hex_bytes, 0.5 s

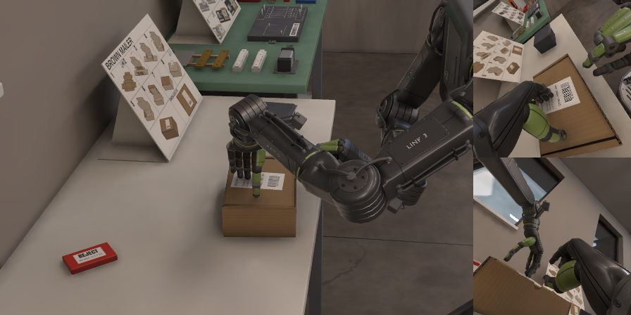R 132 810 1536, -95 26 17, -26 -97 4, 15, tips 15 26 125, 15 68 125, 7 44 74, -10 40 66, -21 39 59. L 9 832 1508, 0 100 -7, 8 -7 -99, 75, tips 15 -1 124, 21 -92 125, 4 -92 125, -12 -92 122, -28 -92 108. Base. Camera 1724, -2 45 89, 100 4 0

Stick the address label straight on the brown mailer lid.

7FC7FE80B800800800D8D80080080080080080080080080080080080080080080082182C6817F58047F13128008008008008008008088307F9800800800800800800800800800
